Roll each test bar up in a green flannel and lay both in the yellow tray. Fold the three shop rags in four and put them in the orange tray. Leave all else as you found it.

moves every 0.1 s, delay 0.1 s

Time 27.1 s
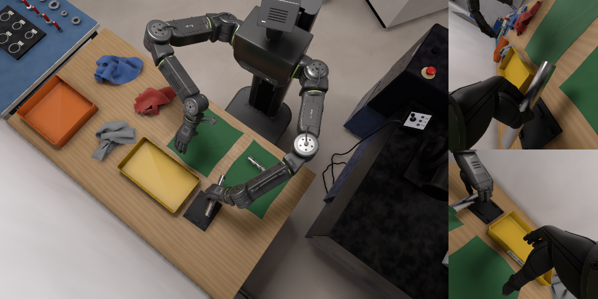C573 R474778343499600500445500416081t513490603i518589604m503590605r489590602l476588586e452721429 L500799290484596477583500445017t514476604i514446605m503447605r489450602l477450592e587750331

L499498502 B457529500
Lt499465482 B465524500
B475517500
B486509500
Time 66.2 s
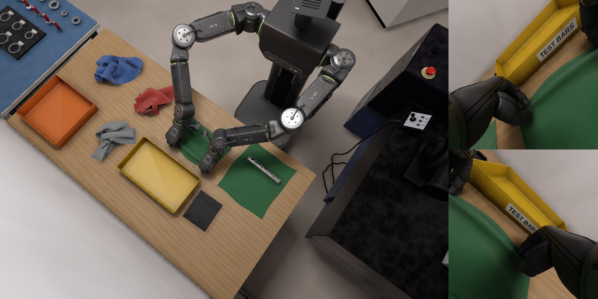C573 R449818353499600498438498422010t512527604i518550605m503549605r490549602l477550591e462744442 L482818325499600498562502578006t512471604i517452605m503453605r489453602l477452592e571762357

Rt500502501i500496500m500496500r500495500l500496500 Lt500496500i500505500m500505500r500505500l500506500
Rt500503500i500496500m500496500r500495500l500495500 L502501500t500495500i500505500m500505500r500505500l500505500
Rt500505500i500495500m500496500r500495500l500495500 Lt500494500i500506499m500505500r500505500
Rt500505500i500495500m500496500r500495500l500495500 Lt500494500
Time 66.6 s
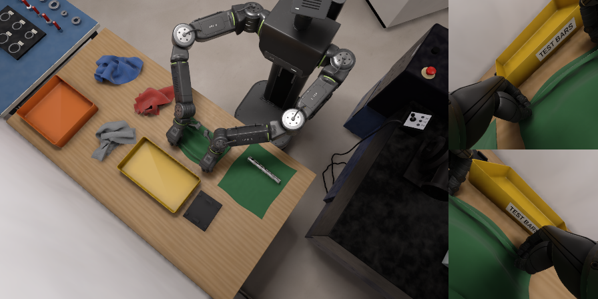C573 R449818354499600498438498422002t513530604i518545605m503545605r489544602l476544592e462744443 L482818325499600498562502578000t513469605i518457606m503459606r489459602l476459592e572763357

Rt500504500i500495499m500496500r500495500 Lt501490497i500506498m500503499
R501501501t500506500i500495498m500495500 Lt502475489i498515494m501508496
Ri500495498m500495500 Lt505463478i497523488m502511493
Rt502517494i499491497m500496498 Lt506459474i496524487m502512493
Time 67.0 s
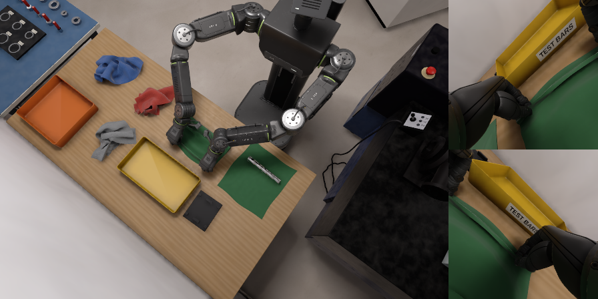C573 R449818354499600498438498422000t512531605i518543606m503542606r489539602l476540592e462744442 L482818325499600498562502578000t513468606i519457606m503460606r489462602l476460592e572763357

Rt504531484i497483492m501491495
Rt506541474i496477487m502488492
L502501500
R502496502 L503495502
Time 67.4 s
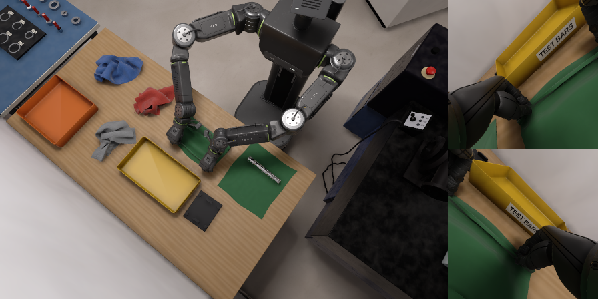C573 R449818354499600498438498422000t512534605i519542605m502541606r489538602l476540592e462744443 L482818325499600498562502578000t513467605i518458606m503461606r489462602l476460592e572763357

R503487505 L505487504
R506481508 L507481507
R509477510 L510478510
R510478512 L511478511
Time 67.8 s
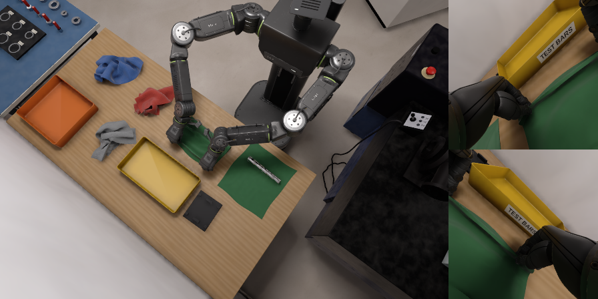C573 R449815355499600499438498422000t512534605i518542605m502541606r489538602l476540592e461742445 L483815326499600498562502578000t513466605i518458606m503461606r489462602l476460592e573761355

R510479512 L511479511
R508485509i496477487 L508485508
R505492505 L506491505
L503496502
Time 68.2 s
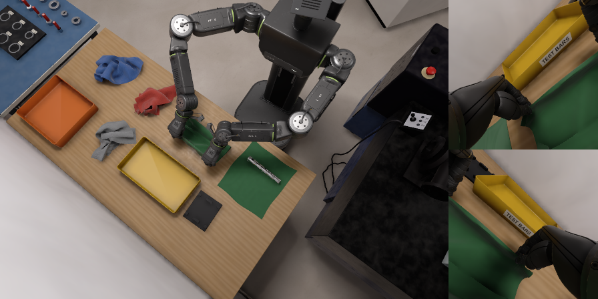C573 R452808358499600498438498422000t512535605i518542606m502541606r489538602l476540592e460739449 L486808330499600498562502578000t513466605i518458606m503461606r489462602l476460592e577758351

hold
hold
hold
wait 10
R506492506500500501500 L506493506
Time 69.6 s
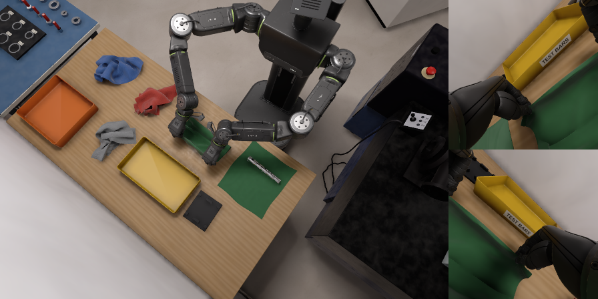C573 R453808359499600499438498422000t513535605i519542606m502541606r489538602l476540592e460738449 L486807330499600498562502578000t513466605i518458606m503461606r489462602l476460592e578757351

R510485512499500501500 L511486512499500501500
R514480516 L515480516
R515479518499500501500 L516479518499500501500
R517482520499500501500 L517482519e512486492
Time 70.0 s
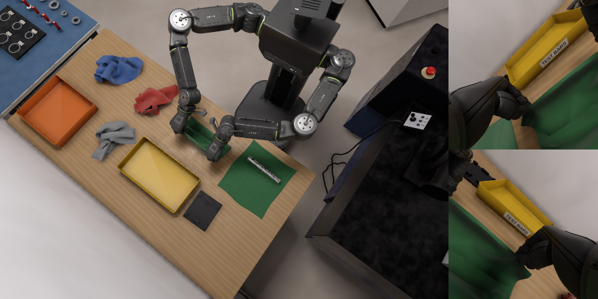C573 R456803362498600497438497422000t513535605i519542606m502541606r489538602l476540592e459737453 L489803334498600497562503578000t513466605i518457606m503461606r489462602l476460592e581756349

R518484521499500501500 L518485520499500501500e512480492
R519486522e499496512 L519487522e512475493
R519487523499500501500e499494518 L520487523e510474494
R519491523 L520490523500500500500e510476496
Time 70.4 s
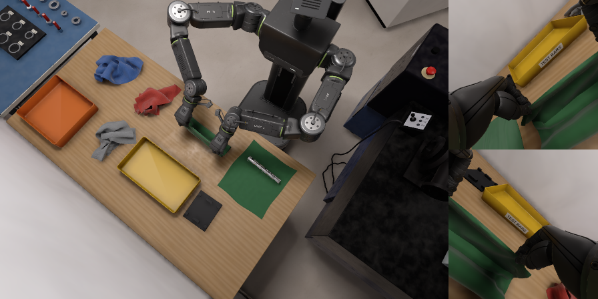C573 R461798370497600496438495422000t513535605i519542606m502541606r489538602l476540592e458734460 L495798341497600496562505578000t513466605i518457606m503461606r489462602l476460592e585749346

R519495523499500501500 L520495523499500500500e508476498
R519498523 L520498522499500501500e507477499
R519500523499500501500 L519500523e506478500
R519504523 L519504522499500501500e502481502
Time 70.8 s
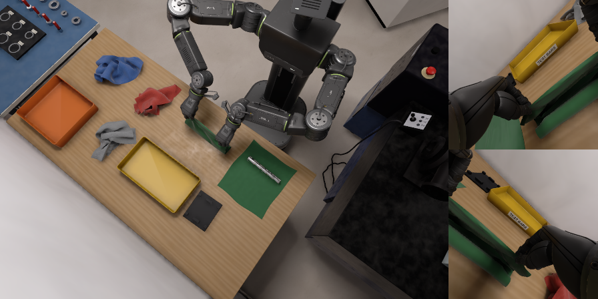C573 R467796377496600495438493422000t513535605i519542606m502541606r489538602l476540592e458733466 L501796349496600494562507578000t513466605i518457606m503461606r489462602l476460592e588741345

R519509522499500501500 L519509522499500501500e501482503
R519512521498500501500 L519513521498500501500e499483504
R518514521498500502500 L519514521498500501500e497485505
R517517520498500502500 L517517519498500501500e496493503
